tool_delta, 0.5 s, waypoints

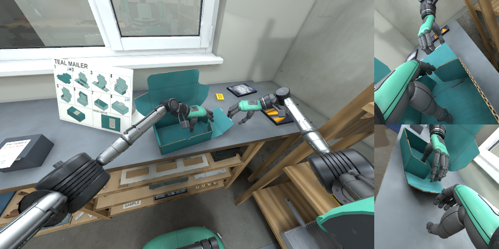R 268 443 473, -27 96 4, -94 -27 20, 42, tips 15 18 124, 21 75 125, 4 76 125, -12 76 121, -27 78 109. L 90 448 438, 27 95 13, -87 30 -40, 96, tips 15 13 123, 21 -106 124, 4 -106 125, -13 -107 121, -28 -104 102. Base. Head -12 36. Camera 1261, 2 71 70, 100 -3 0

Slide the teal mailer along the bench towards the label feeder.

R504508497500500499500t500500500i500500500m500499500r500500500l500500500 L500508499508500500496t501492503i500503502m500502501r500506500l500503502 B500500500
